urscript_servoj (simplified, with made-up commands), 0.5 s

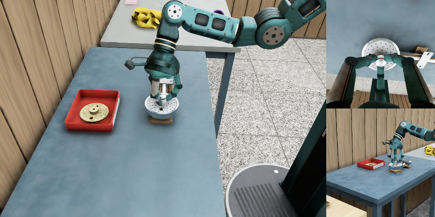R joints 16 34 68 38 -88 113, 583 -77 80, -1 0 -100, -58 -82 0, 20, tips 0 -18 151, 16 9 151, -16 9 151. Torso joints 779. Base. Camera 719 576 606, -16 -74 -65, -98 19 2
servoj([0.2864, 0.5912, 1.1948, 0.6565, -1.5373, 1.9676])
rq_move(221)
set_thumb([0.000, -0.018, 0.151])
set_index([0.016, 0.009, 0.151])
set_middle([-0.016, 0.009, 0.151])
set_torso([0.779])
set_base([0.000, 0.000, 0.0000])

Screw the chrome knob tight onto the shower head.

servoj([0.2247, 0.4768, 1.4015, 0.3526, -1.2749, 2.6075])
rq_move(247)
set_thumb([0.000, 0.000, 0.141])
set_index([-0.007, -0.005, 0.136])
set_middle([0.006, -0.004, 0.137])
set_base([0.000, 0.000, -0.0011])
